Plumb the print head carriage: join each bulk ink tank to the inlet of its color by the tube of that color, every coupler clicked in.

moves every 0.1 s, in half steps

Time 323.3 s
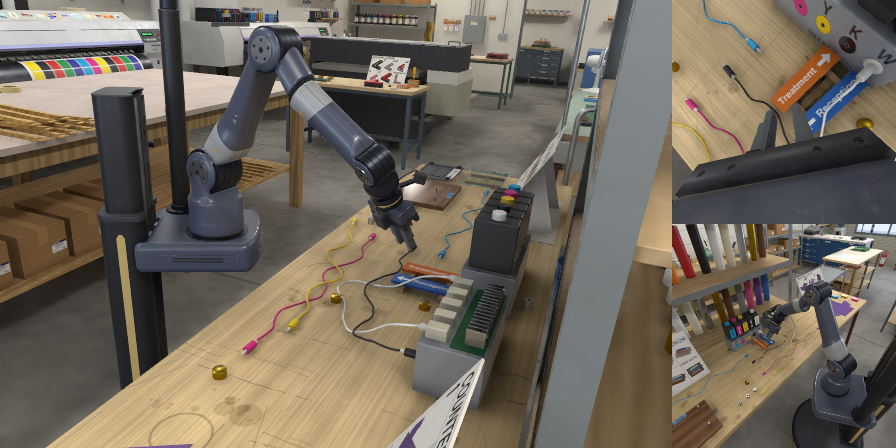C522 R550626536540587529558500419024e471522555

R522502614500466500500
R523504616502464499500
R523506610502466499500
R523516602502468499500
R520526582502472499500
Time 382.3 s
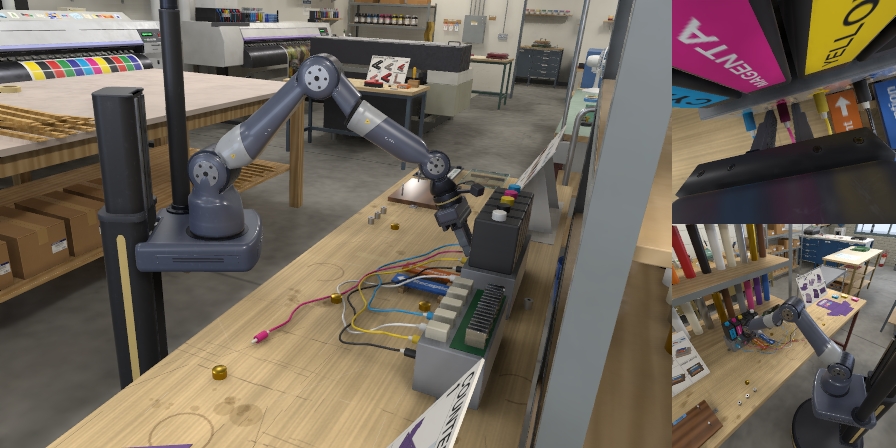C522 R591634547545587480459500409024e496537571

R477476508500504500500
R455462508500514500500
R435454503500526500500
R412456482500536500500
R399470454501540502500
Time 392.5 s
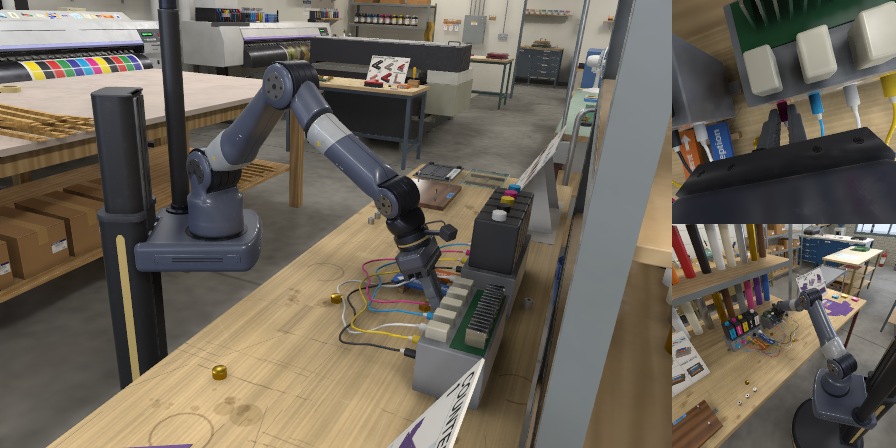C522 R561635481542589482461501408013e481539538

hold
R496496501
hold
hold
R496496501500500500511
hold
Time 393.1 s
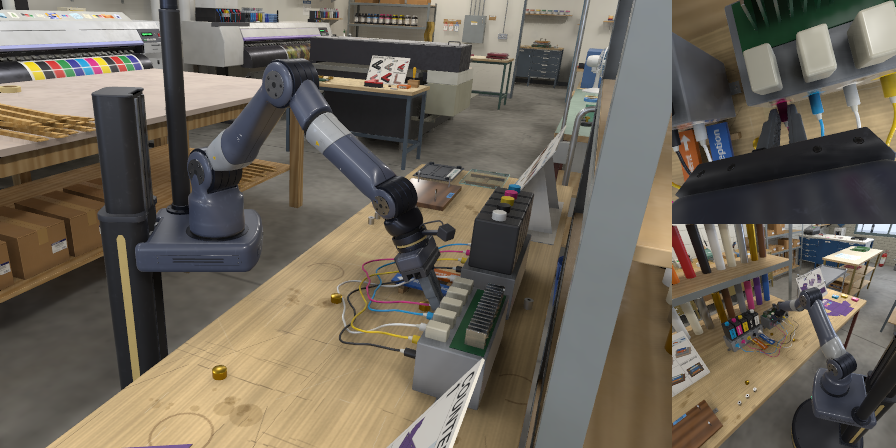C522 R561635481543588482461500408013e481538538

hold
R499498502
hold
hold
hold
R489490505
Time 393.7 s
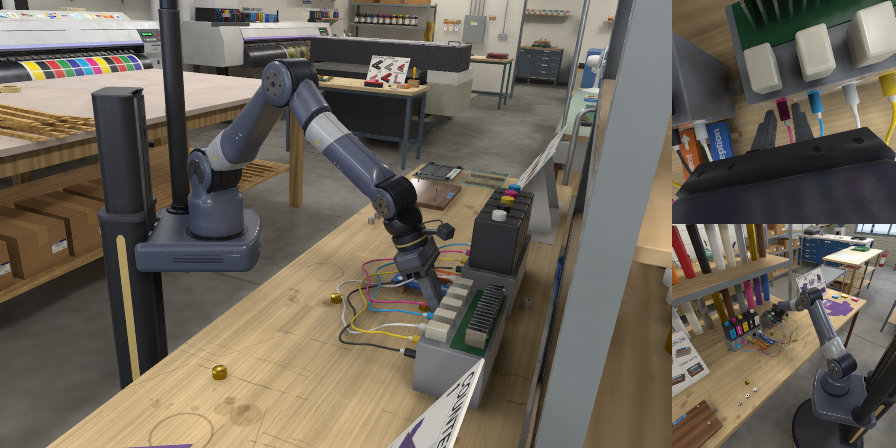C522 R560634482543588482461500408024e480538538

R478478510
R463460518
R448446524
R435434530
R430430531
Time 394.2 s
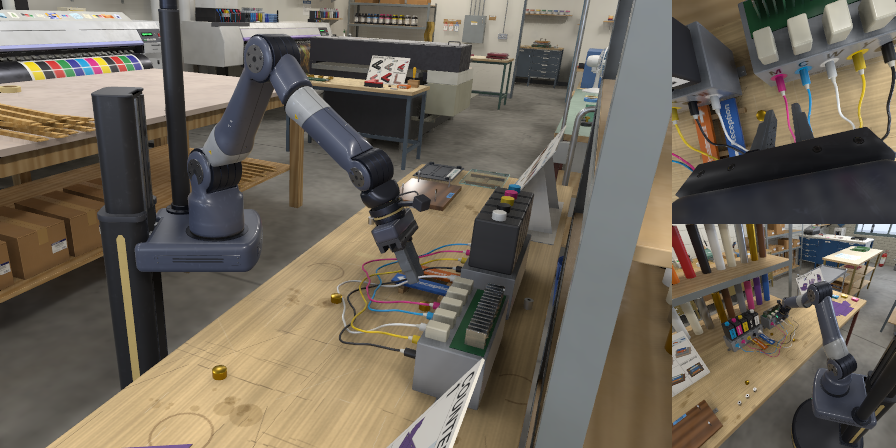C522 R547621487544588482461500408024e470526545

R428426534
R430428533
R437436529
R448446524
R463462516500500500500
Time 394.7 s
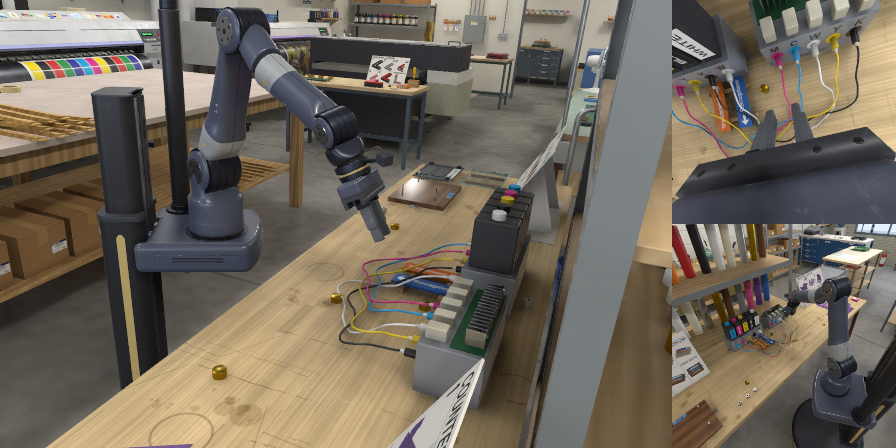C522 R532605495544588481461500408024e453514558

R478478510
R489490505
hold
hold
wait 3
R502500501
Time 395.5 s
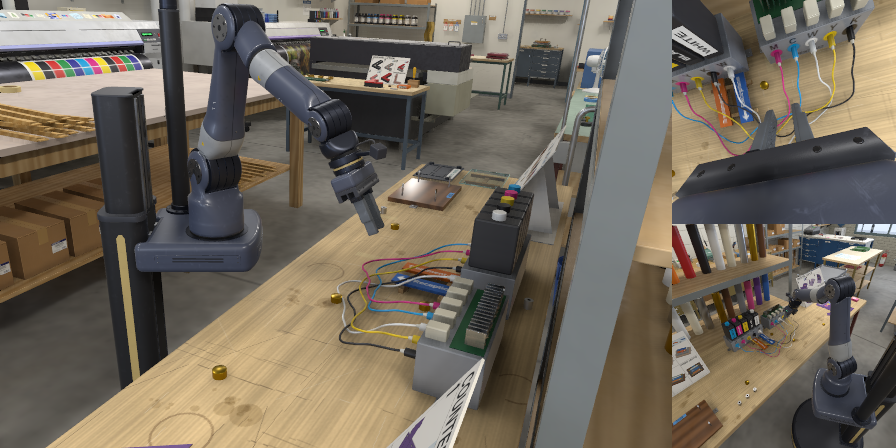C522 R528602496544588481461500408024e450512561

hold
hold
hold
hold
hold
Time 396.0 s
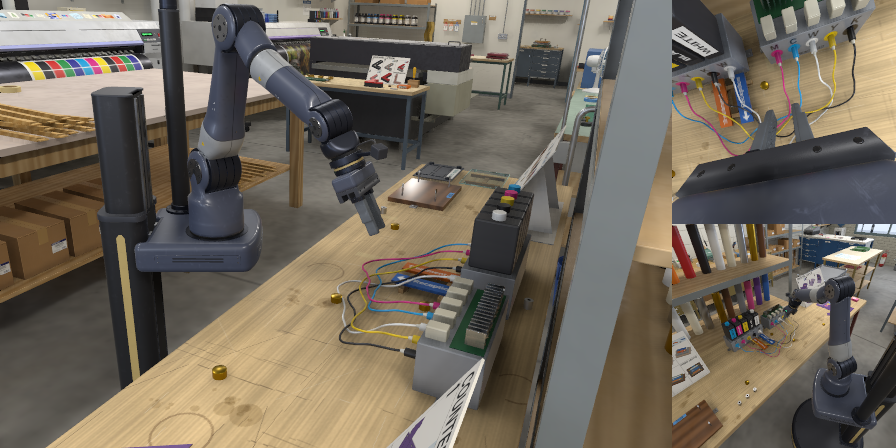C522 R529602496544588481461500408024e450513560

hold
hold
hold
hold
hold
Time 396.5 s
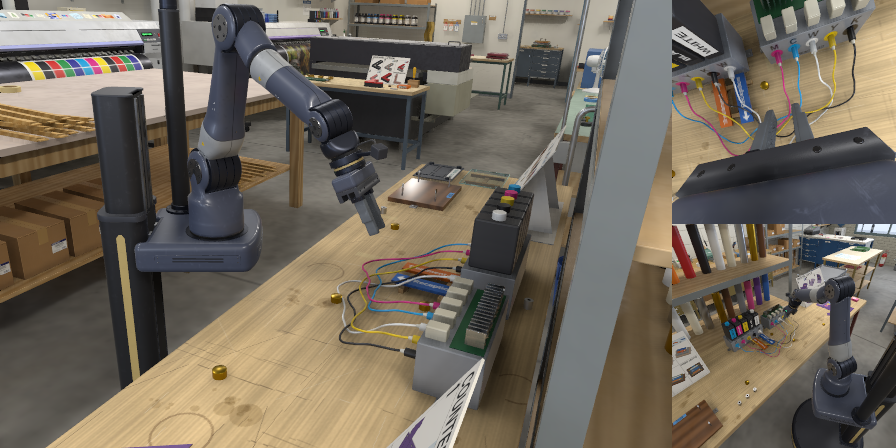C522 R529602496544588481461500408024e450513561

done
